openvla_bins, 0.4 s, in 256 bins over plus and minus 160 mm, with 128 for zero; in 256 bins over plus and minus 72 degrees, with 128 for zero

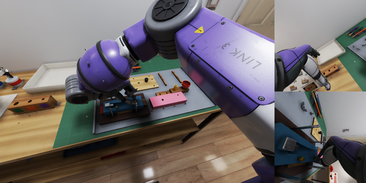R -12 40 437, 70 61 37, 33 -74 58, 0, tips 15 36 124, 16 54 126, 6 45 65, -10 42 58. L -433 -85 208, 0 67 74, 24 72 -65, 96, tips 15 12 123, 21 -106 124, 4 -106 125, -13 -107 122. Base. Head -14 48. Camera 425, 0 -67 -74

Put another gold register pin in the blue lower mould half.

128 132 132 128 128 128 0 130 129 129 128 129 129 128 128 128 128 128 128 128 128 128 128 128 128 255 128 128 128 128 128 128 128 128 128 128 128 128 128 128 128 128 128
